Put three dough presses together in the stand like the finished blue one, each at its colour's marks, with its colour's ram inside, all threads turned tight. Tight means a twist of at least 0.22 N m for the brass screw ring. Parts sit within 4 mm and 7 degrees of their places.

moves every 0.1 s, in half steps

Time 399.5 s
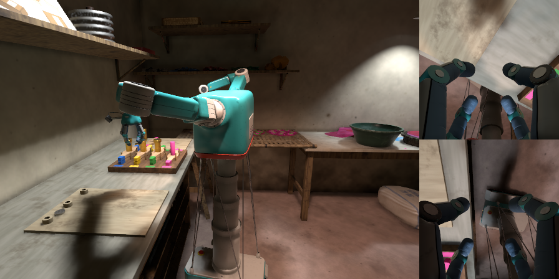C515 R489575689500600500566500425062t500462623i538500623m500538623r463500623e558500689 L417566498500600500405501530045t500529624i530500623m500471623r470500623e446516431

B496501524
B495501529
R499498498 L502498499 B493502534
R497498499 B492503540
L502498499 B492503547
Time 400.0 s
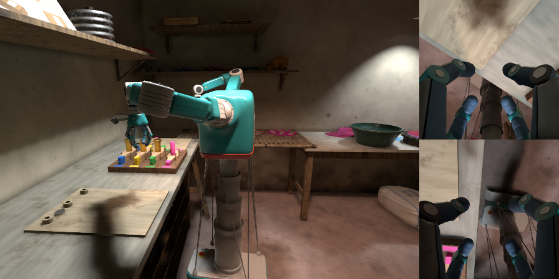C515 R479575685500600500573500432062t500462623i538500623m500538623r463500623e547500692 L428566488500600500402500520045t500529624i530500623m500471623r470500623e462516424

B491504554
R497498499 L499498498 B490505560
B489506566
B488507572
R500498500 L502498499 B487508579
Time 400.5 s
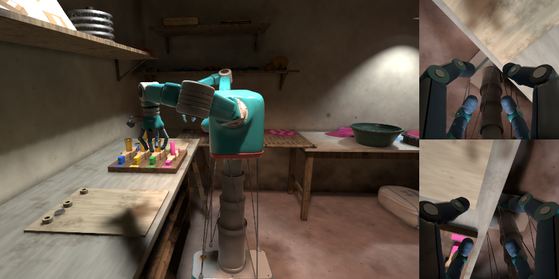C515 R461575675500600500585500447062t500462623i538500623m500538623r463500623e527500695 L447565472500600500400500502045t500529624i530500623m500471623r470500623e493516416

B486509585
B486510590
R500498500 L500498500 B486512596
R499498498500498500500 B486513601
B485514607
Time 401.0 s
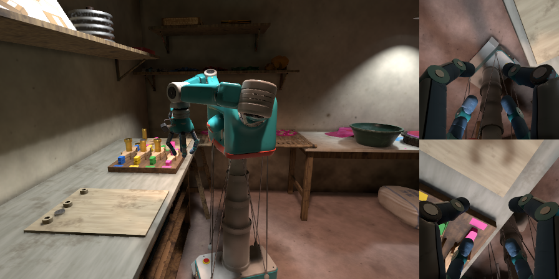C515 R441575657500600500595500470062t500462623i538500623m500538623r463500623e499500693 L478566457500600500403500477045t500529624i530500623m500471623r470500623e536516414

R500498500 L502498499 B486515611
L502498499500498500500 B487517612
B487518614
B487518617
B487520616
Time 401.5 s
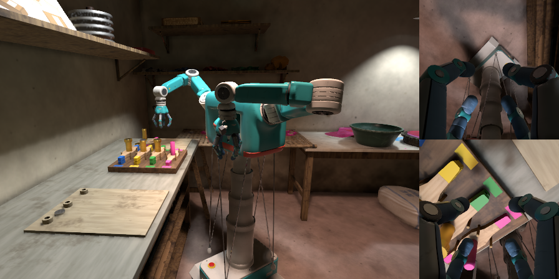C515 R421575627500600500600500501062t500462623i538500623m500538623r463500623e466500680 L519566448500600500415500447045t500529624i530500623m500471623r470500623e587515426

B487522614
B487522615
B487523614
B486525611
R500498500 L500498500 B486527609
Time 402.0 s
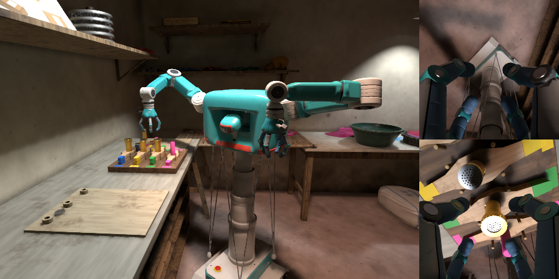C515 R411575593500600500595500531062t500462623i538500623m500538623r463500623e438500657 L558566452500600500435500424045t500529624i530500623m500471623r470500623e631515452

B486528608
B486530606
B486531604
B487532600
B487534595
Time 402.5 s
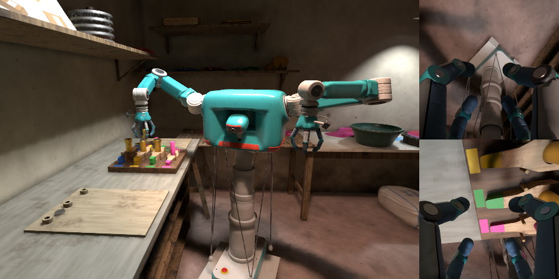C515 R411575560500600500583500556062t500462623i538500623m500538623r463500623e419500629 L592565465500600500458500409045t500529624i530500623m500471623r470500623e661515485

B487535589
R499498503 B487536584
B488538580
B489539572
L499498498 B489540564
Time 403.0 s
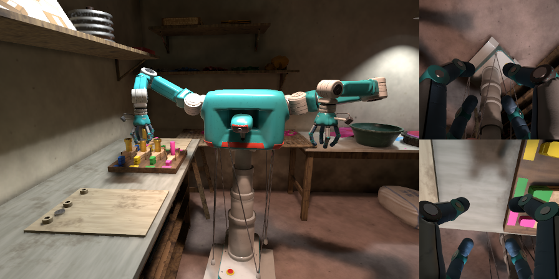C515 R418575533500600500568500573062t500462623i538500623m500538623r463500623e410500602 L615566481500600500480500402045t500529624i530500623m500471623r470500623e678515516

L497498499500502500500 B490542553
R499498503 B490543548
R501498502 L502498499 B491544541
R499498504500502500500 B492545539
B494545535
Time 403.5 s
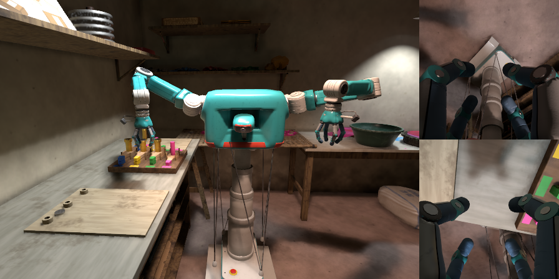C515 R423575522500600500560500580062t500462623i538500623m500538623r463500623e408500589 L624566491500600500490500400045t500529624i530500623m500471623r470500623e683516533

R500498500 B496546526
L499498498
R500498500
hold
hold
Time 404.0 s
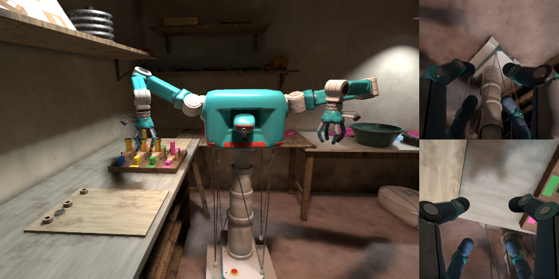C515 R425575518500600500557500582062t500462623i538500623m500538623r463500623e407500585 L627566495500600500494500400045t500529624i530500623m500471623r470500623e685516539

hold
R500498500
hold
hold
hold
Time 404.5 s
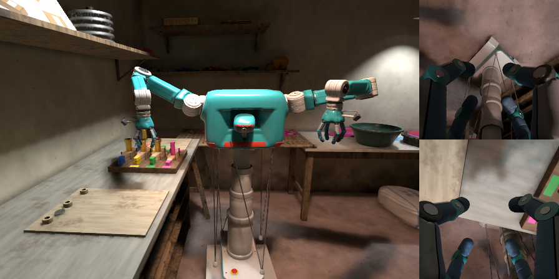C515 R425575517500600500556500583062t500462623i538500623m500538623r463500623e407500584 L628566496500600501495501400045t500529624i530500623m500471623r470500623e685516540

hold
B499500499
B492500496
B482501484
B470502477
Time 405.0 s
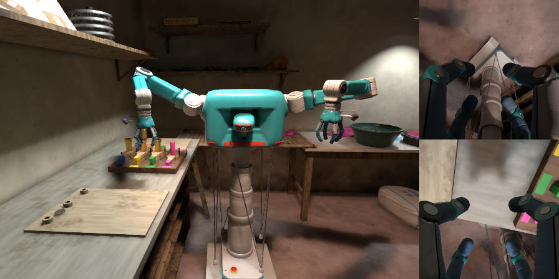C515 R423575527500600501560500580062t500462623i538500623m500538623r463500623e408500594 L625566497500600501491501400045t500529624i530500623m500471623r470500623e684516540

B458498494
B449498484
B443498476
R498496507 L498496505 B441498471
R499498503 B442498467
